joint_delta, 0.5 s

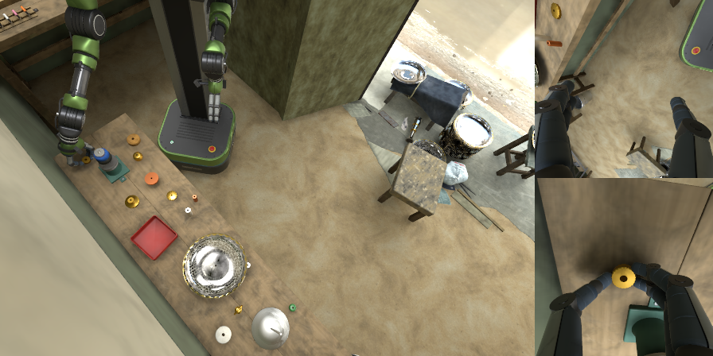R joints 2 18 50 -28 -33 -138, 596 -270 19, 0 0 -100, -90 44 0, 25, tips 0 -23 145, 12 19 146, -12 19 146. L joints 6 -26 120 0 -109 0, 329 246 157, 43 4 -90, -90 -9 -43, 126, tips 0 75 145, 12 -74 147, -12 -74 147. Torso joints 813. Base. Camera 1081 479 1226, -41 2 -91, -14 99 9

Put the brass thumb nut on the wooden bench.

R500501496498502502512t500493500i500508500m500508500 B500500500
